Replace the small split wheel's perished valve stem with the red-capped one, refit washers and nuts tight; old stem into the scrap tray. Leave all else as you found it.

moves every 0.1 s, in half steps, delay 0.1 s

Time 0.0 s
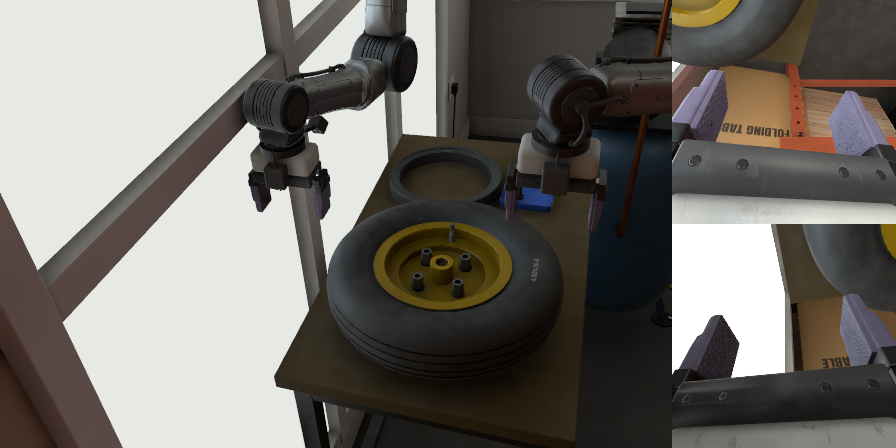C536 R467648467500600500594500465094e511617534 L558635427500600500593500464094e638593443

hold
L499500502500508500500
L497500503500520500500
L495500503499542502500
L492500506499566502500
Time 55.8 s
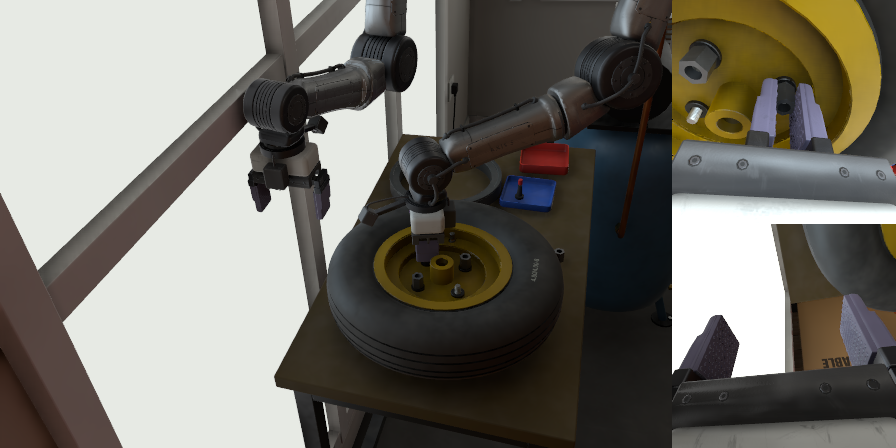C536 R466648467500600500594500465094e511617534 L521683473500600500507500600016e597611485

hold
L500500500500510500500
L497500500500550500500
L497500500500596500500e498488462
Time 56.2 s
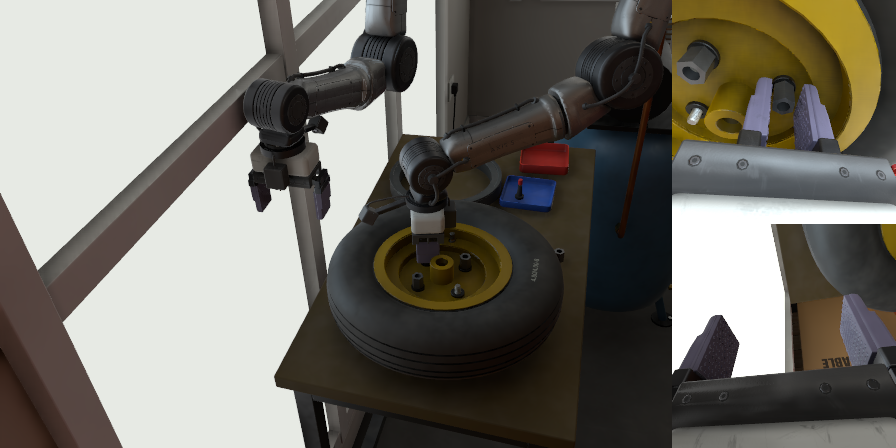C536 R467648467500600500594500465094e511617534 L521683473500600500513500599024e598611485

L496500502502622501500
L499500502502626501500e496482452
L500500503500626500500
L502498501500626500500
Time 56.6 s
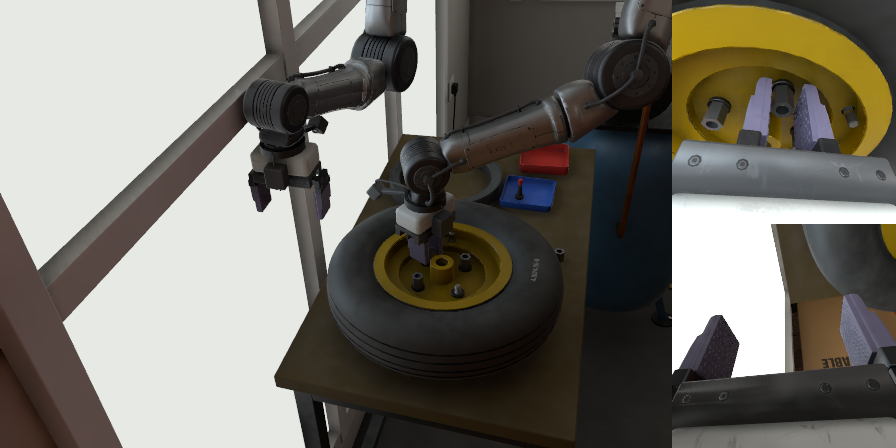C536 R467648467500600500594500465094e511617534 L521684473500600500583500556024e597608477

L502498501500626500500e495480456
L503500500502626501500
L503500497500626500500
L500500497500626500500e483472464
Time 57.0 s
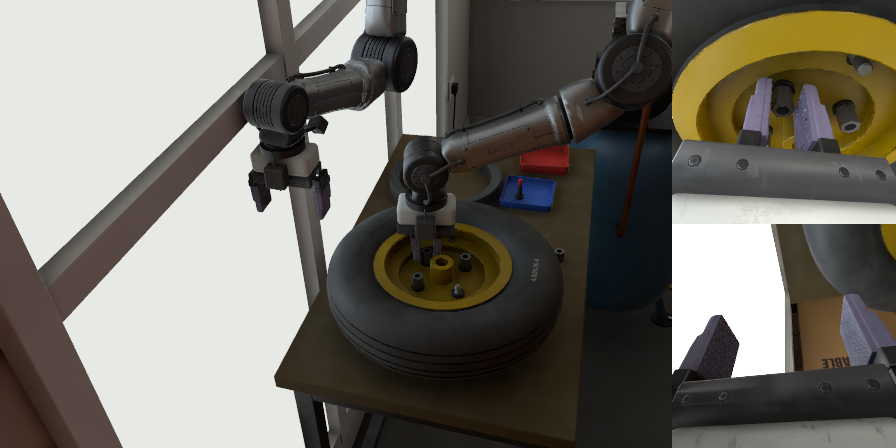C536 R467648467500600500594500465094e511618534 L521683473500600500596500470024e596604468

L497500497500626500500
L498500496500626500500
L498500499501626498500
L497498500501626498500e477472475
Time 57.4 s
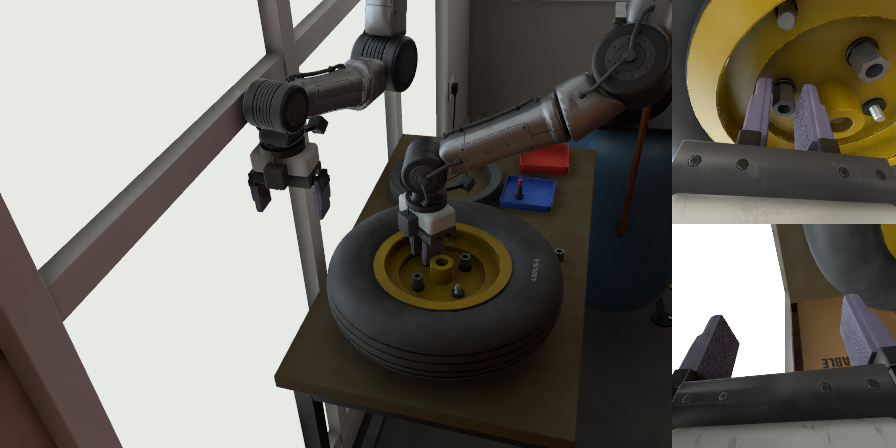C536 R466648467500600500594500465094e511617534 L521684473500600500536500407024e592599462

L496498502500626500500
L497498503500626500500
L499500504500626500500e476472485
L500500503500626500500
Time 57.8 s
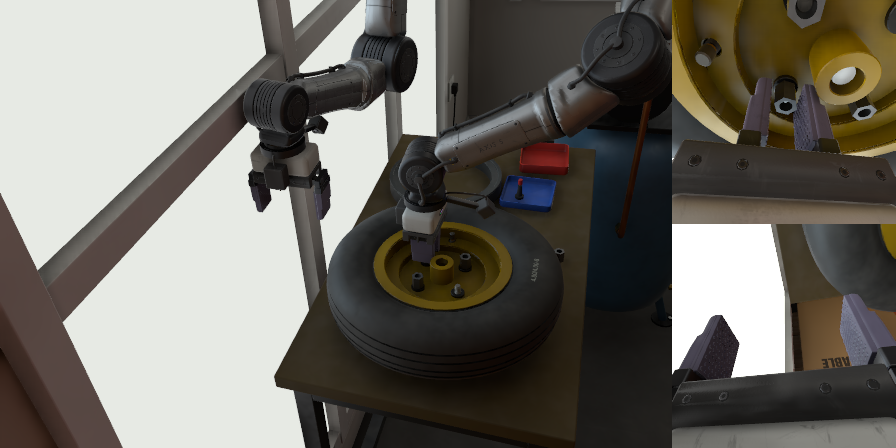C536 R467648467500600500594500465094e511618534 L521683473500600500450500413024e588594457

L502500501500626500500
L503500503500626500500
L503500500500626500500e479474487
L503500497500626500500
